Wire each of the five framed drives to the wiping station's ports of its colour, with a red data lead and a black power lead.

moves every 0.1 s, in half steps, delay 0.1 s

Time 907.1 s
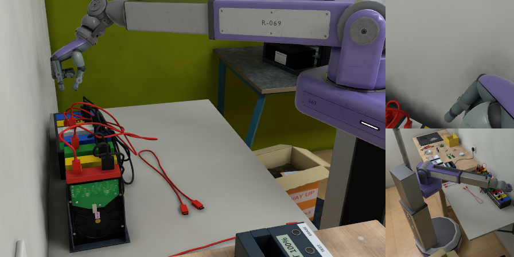C526 R419611534508593463405496469005t515531622i515565623m506537587r491532578l482533570e463565553

R542452445505558487500
R552464440504568485500
R555472439504570485500
R558480440504568485500
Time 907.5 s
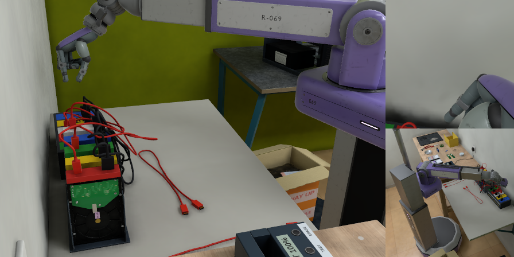C526 R426602524503593464400505505005t515531622i515565623m506537587r491532578l482533570e476555535

R560486439506568484500
R564492439506568484500
R568496437505570482500
R569502439505568482500
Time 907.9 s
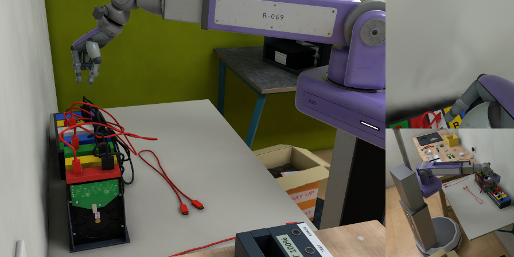C526 R437599512496594467414514550005t515531622i515565623m506537587r491532578l482533570e489550512

R570508436505568482500
R571514436505568482500
R574518436505570482500
R577522437505570482500
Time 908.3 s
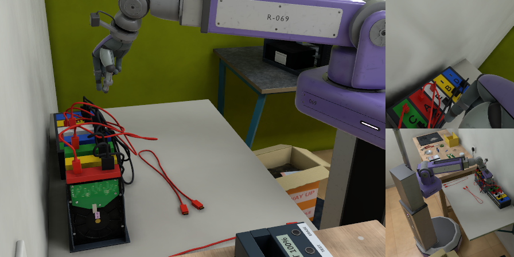C526 R450600500492596473448519583005t515531622i515565623m506537587r491532578l482533570e497549491

R578526437505570482500
R580532436504570480500
R580538436502568481500
R582544435501568479500
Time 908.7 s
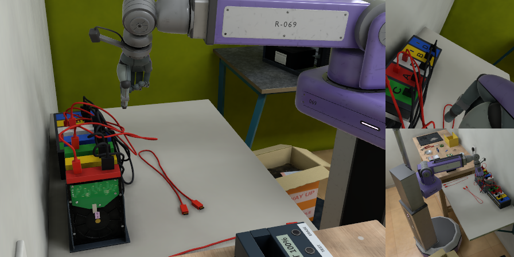C526 R465605488490598480494519598005t515531622i515565623m506537587r491532578l482533570e501552474

R585550436503568479500
R586556438503568479500
R585562440502566481500
R584568443502562481500
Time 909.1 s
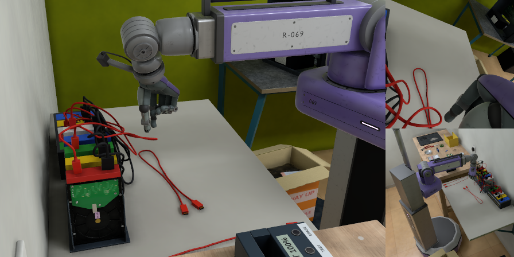C526 R482614475493599487540515591005t515531622i515565623m506537587r491532578l482533570e502560462

R581574446501556484500
R576580451499548485500
R571584458500540487500
R560580467499526489500
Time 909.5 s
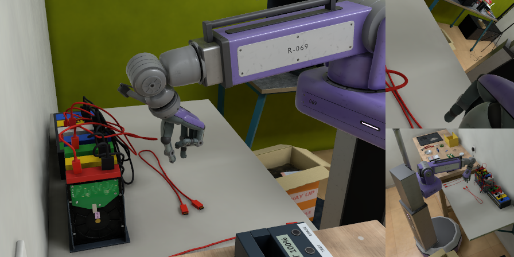C526 R497628465497600491572508569005t515531622i515565623m506537587r491532578l482533570e505572456

R546574476499514494500
R530562484
R518550491496502497500
R510530498
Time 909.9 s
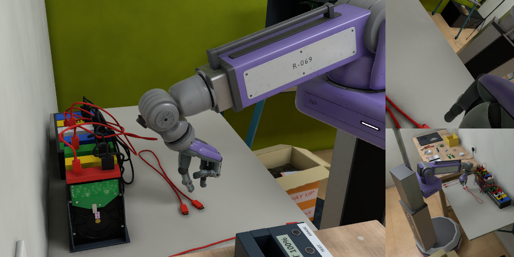C526 R507643460499600492580505560005t515531622i515565623m506537587r491532578l482533570e509584453

hold
hold
hold
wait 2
R499500503
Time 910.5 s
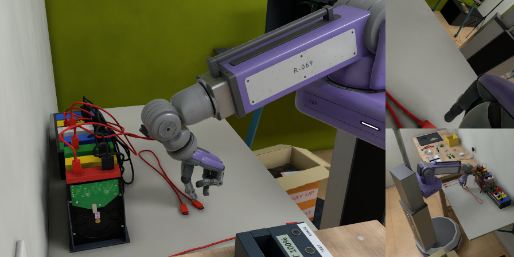C526 R508647459500600491580505559005t515531622i515565623m506537587r491532578l482533570e510587453

hold
hold
hold
R492512511500496500500
R486526518500494500500
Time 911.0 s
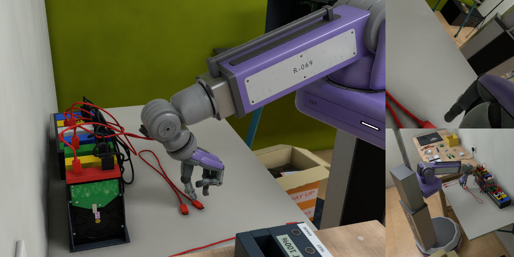C526 R508647459500600491580505559005t515531622i515565623m506537587r491532578l482533570e510587453

R487530515
R494522507
R499516503
R500510500
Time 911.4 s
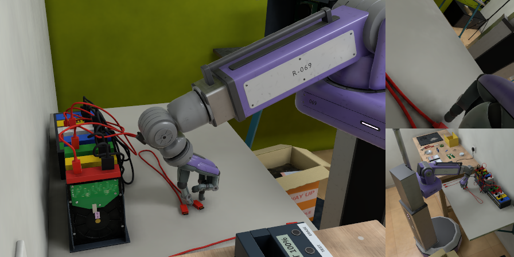C526 R506652462501600491579505561005t515531622i515565623m506537587r491532578l482533570e508592455

R500508500
R500506500
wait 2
Rt500503500i501497499
Rt500505500i501495499
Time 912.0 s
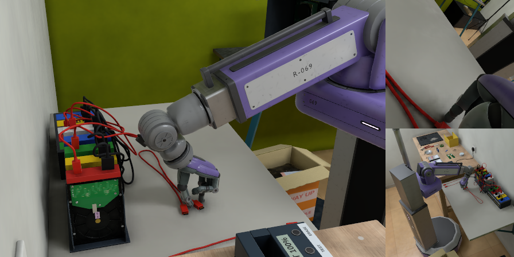C526 R506653462501600491579504561005t515531622i515564622m506537587r491532578l482533570e508593454

Ri501498500
Rt500504500i500501500
Rt500504500i500499500
Ri501497499
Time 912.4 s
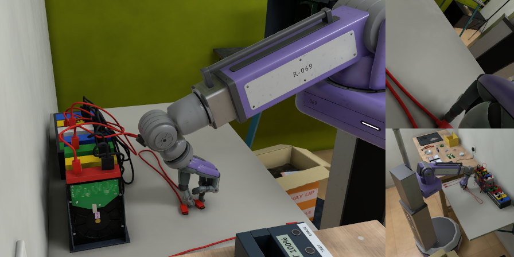C526 R506653462501600491579504561001t515535622i516564622m506537587r491532578l482533570e508593454

Rt500504500i501495499
Rt500504500i500497500
Rt500503499i499502500
Rt501508496i500496499m500499497r500499497l501499499
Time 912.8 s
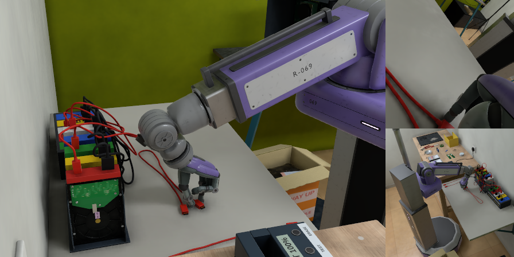C526 R506653462500600491579505561000t515536622i516563622m506537587r491532578l482533570e508593455

Rt502513494i502489497m500498496r500499496l501499496
Rt502513494i502488497m500498496l502499496
Rt502512495m500498496r500499496l502500496
Rt501511496m500498496r500499496l502500496
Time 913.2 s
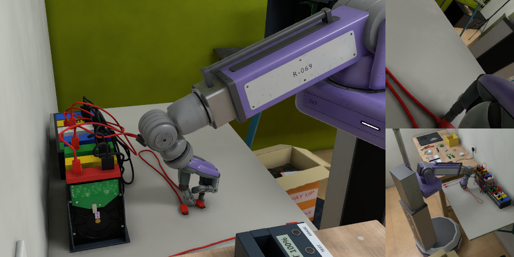C526 R506653462501600491579505561000t515538621i516563622m506535584r491531575l482532567e508593454

R500502500m500498496r500499496l501499496
R500494500m500499496r500499496l501499496
R501486502m500499496r500499496l500499496
R501476502m500499496r500499496
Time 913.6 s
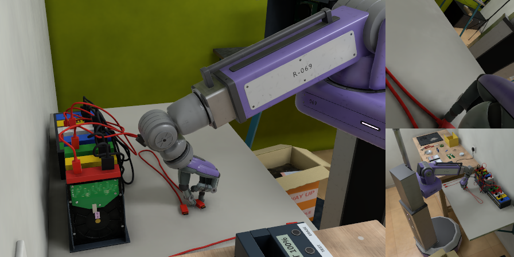C526 R506653462501600491579505561000t515538621i516563622m506533580r491530572l483531562e508593454

R501466502m500499496r500499496l500500498
R500456500m500499496r500500496l501501498
R500462500t502511496m500499496r500500496
R500478500
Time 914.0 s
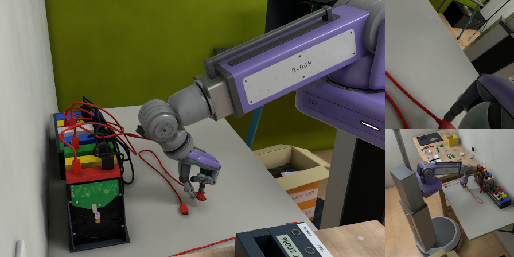C526 R506647462501600491579505561000t515538621i516563622m507532574r492528567l483531558e508587455

Rm500500497r500500497
hold
hold
R485476511500498500500
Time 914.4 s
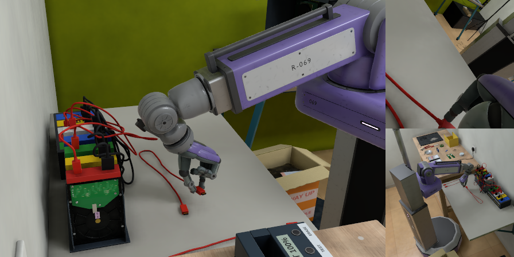C526 R506644462501600491579505561000t515538621i516563622m507532571r492528565l484531556e509585455

R468454522
R451436536500492500500
R440432546500486500500
R434430557501476502500
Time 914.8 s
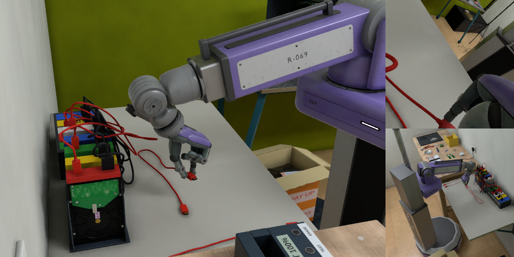C526 R499635466501600491577505564000t515538621i516563622m507532571r492528565l484531556e504579457

R431434565503470501500
R432440572503464501500
R431442574503460501500
R432448581503456501500
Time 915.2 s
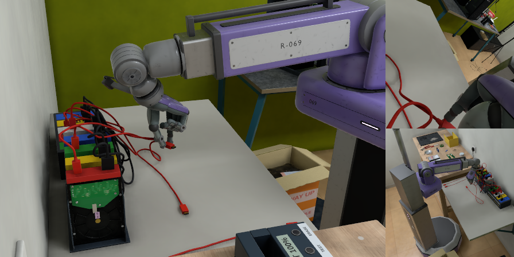C526 R486623479503600491562505578000t515538621i516563622m507532571r492528565l484531556e496569464

R434452586503452501500
R438458589504450503500t501512495m500501499l500500501
R440460592504446503500
R441466596504444503500
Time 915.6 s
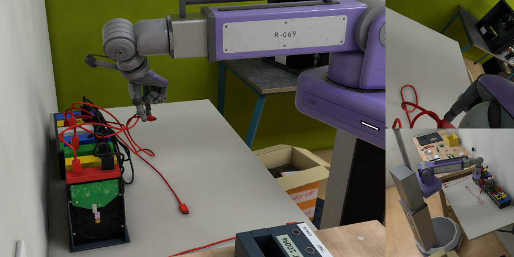C526 R474613496505600493534505594000t515538621i516563622m507532570r492528565l483531556e490561474

R445472599504444503500
R449478603504440503500
R453482606505438502500
R457490606504436503500
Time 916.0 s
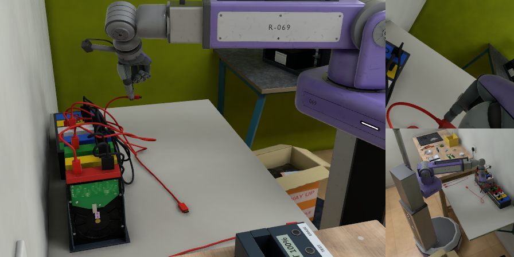C526 R463608515507600496495504600000t515539621i516564622m507533570r492528565l483531556e490557487

R461498609504436503500
R466506611504434503500
R472512610504434503500
R479520611504432505500
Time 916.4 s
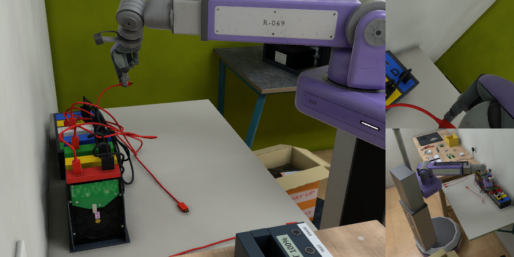C526 R456608537508600501454503588000t515539621i516564622m507533570r492528565l483531556e492557506

R486528611504432505500
R494538609504432503500
R501548606504432503500
R509558600504436503500
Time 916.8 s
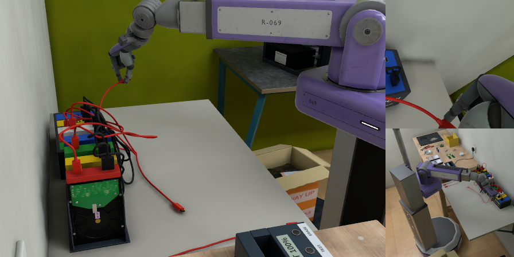C526 R453615558506600505419502559000t515539621i516564622m507533570r492528565l483531556e498561529

R517566593504438503500
R527574585504444503500
R534580577502450504500
R541584563501458502500
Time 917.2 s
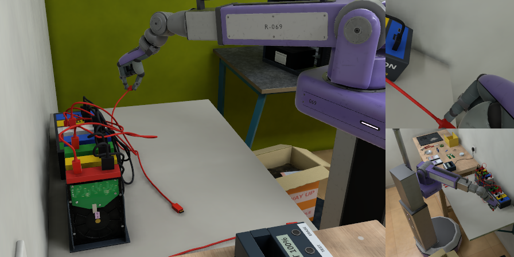C526 R457628576502600508402500522000t515539621i516564622m507533570r492528565l483531556e503572553

R544586552502466499500
R543580535502478499500
R540570523
R532556512
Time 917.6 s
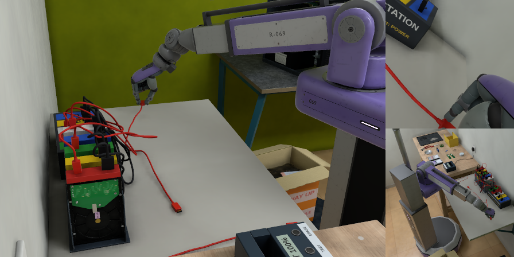C526 R465645585500600509400499502000t515539621i516564622m507533570r492528565l483531556e510586567

R522542505
R512524501
hold
hold
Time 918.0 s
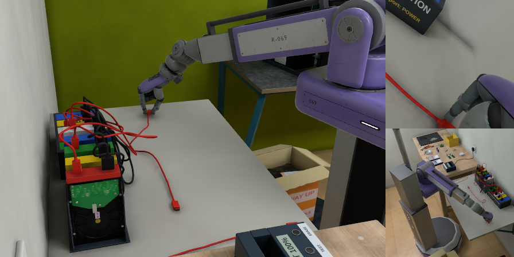C526 R469652587500600509400499501000t515539621i516564622m507533570r492528565l483531556e514594569

hold
hold
hold
R501498497
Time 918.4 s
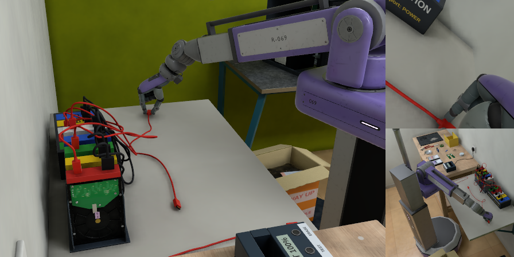C526 R469652587500600509400500502000t515539621i516564622m507533570r492528565l483531556e514594569

hold
R501498497
hold
hold
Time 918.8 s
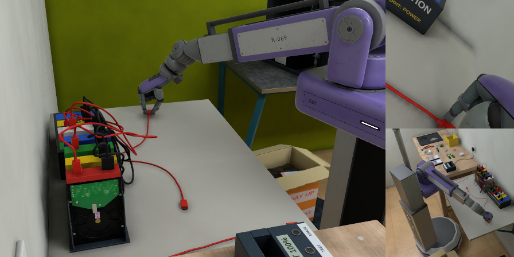C526 R469652586500600509400500501000t515539621i516564622m507533570r492528565l483531556e514594569

hold
R502502499t501506498i501494499r500500499
R502506499500498500500t501500500i500499500r500500499l501500500
Rt500499500i500501500r500500499l500500499
Rt500499500r499500500l499500500
R499498498t500499500i500501500r499500500l500500501
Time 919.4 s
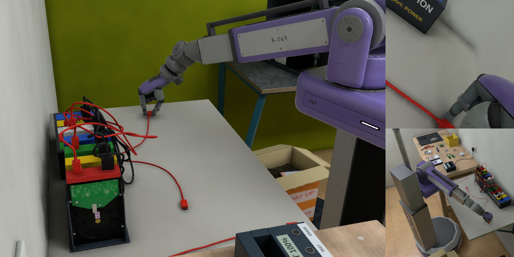C526 R469653586500600509400500501000t515538621i516565623m507533570r492528565l483531556e515595569

Rt500499500i500501500r500500501l500500501
Rt500497500i500503500r501500500
R500496500
R500482504t500495500i500503500m500500503r500500503l501499504
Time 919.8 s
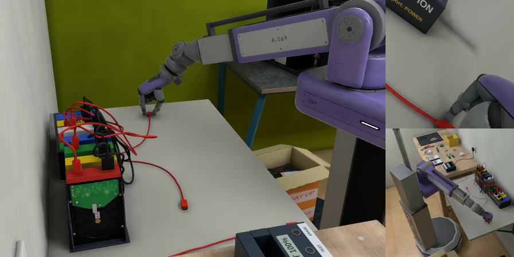C526 R469653586500600509400500501000t515536621i516566623m507533570r492528565l483531556e514595569

R500466509t500493500i499503500m500501510l500499507
R501456511t500493501m500501507r499502509l500500506
R501458511i499501501m500502510l499502509
R501472506i500499500m500502506r500501505
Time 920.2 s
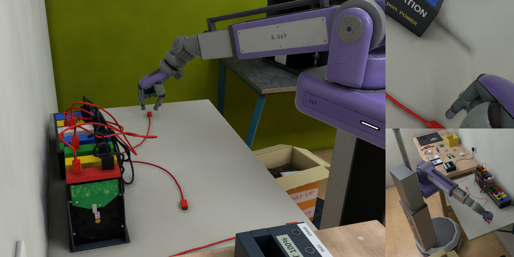C526 R469648588500600509400500501008t515529621i515570623m507533577r492529570l483530562e514590570

Ri500498500m500503505r500501503l500502507
R500498500m499501503r500501503l500501504
Rm499501503
hold
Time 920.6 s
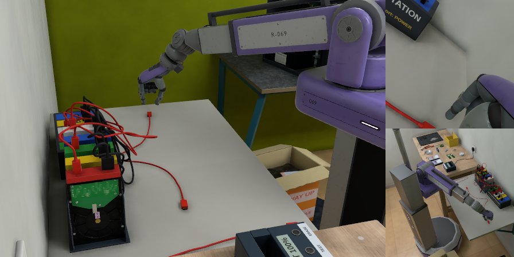C526 R469644589500600509400500501011t515527622i515569623m507536583r492530576l482532569e515588571

R499496494512498501500t501504500i500499500m500501502
R499492485533496500500i500497500
R501490478551492500500i500497500m500500501
R499496474560490501500t500502500i500496500
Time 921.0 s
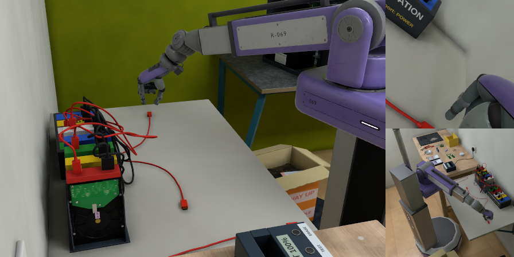C526 R469644589500598517400500499008t515529622i515568623m506537586r491531578l482532570e515587567

R499504474564490499500t501509497i501492498m500499499r500500498l501500500
R499512474564490499500t500501500i500499500m501500500r500500499l500500501
R500514476557490500500i500501500m500500501
R500522480549492501500t499496501m500500501l500500501
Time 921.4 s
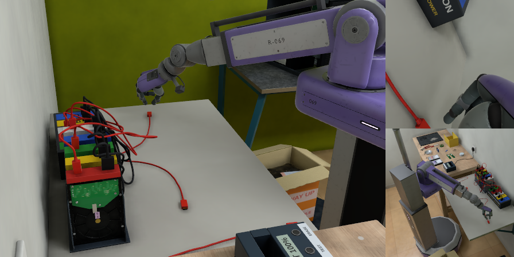C526 R469644586498586551400502494000t516534621i516562622m506536586r491531578l482532570e516591548

R497522484536494501500
R498514490
R500504496506498499500
hold
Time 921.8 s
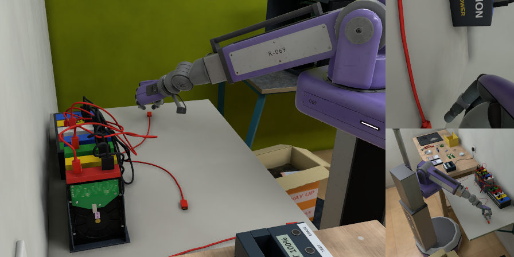C526 R468647583495567574401504490004t515531622i516564622m506536587r491531578l482532570e517599539

R500498500
hold
hold
R501514511497500499500
R501528522495502498500
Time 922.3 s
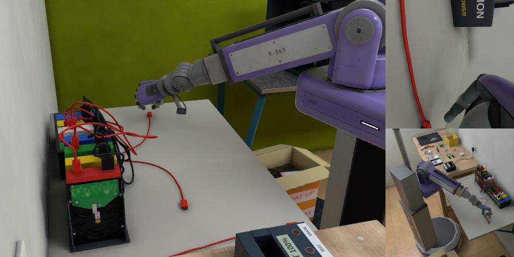C526 R468647583495566575401504489004t515531622i516564622m506536587r491531578l482532570e517599539

R502530519495502498500
R501524506
R502516499
R499512498
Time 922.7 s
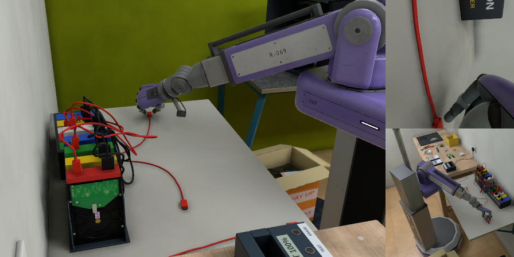C526 R469652586496568573401505490004t515531622i516564622m506536587r491531578l482532570e517603542

R500508500
hold
R502504499
hold
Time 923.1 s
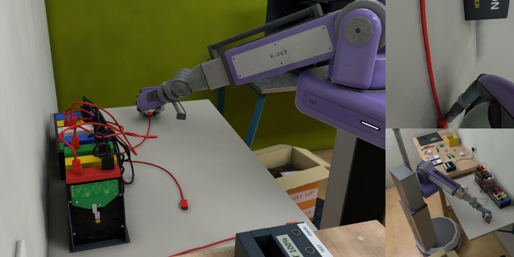C526 R468654586496568573401505490004t515531622i516564622m506536587r491531578l482532570e516604542

hold
Rt501510497i501495499m500500498r500500499l501500499
Rt503522492i503482495m500498496r500499496l501499497
Rt503526488i504476492m500498496l502499496
Rt502515494i503481495m500498496r500499496l502499496
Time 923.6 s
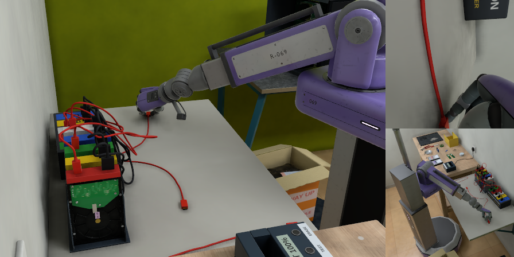C526 R469654586496568573401504490000t516539620i515564622m506535585r492531576l482532568e517605542

Rt500506498i502489498m500498496r500499496l502500496
Rm500498496r500499496l501500496
R500500500m500499496r500499496l501499496
R500494500t501511496i502485496m501499496r500499496l501499496
